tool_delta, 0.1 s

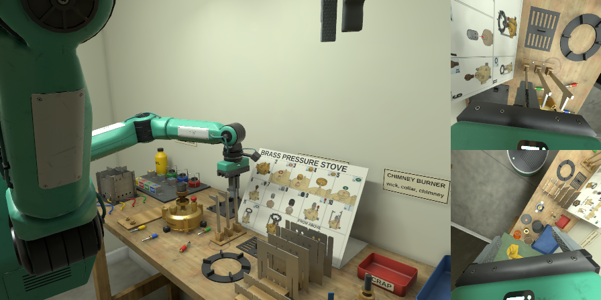R 147 -53 429, 0 100 0, 10 0 100, 110. L 17 402 1024, 0 100 -1, -73 0 -68, 4. Base. Camera 548, -1 23 97, 100 4 0

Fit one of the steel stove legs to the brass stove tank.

R500500500 L500500485500500500496 B500500500
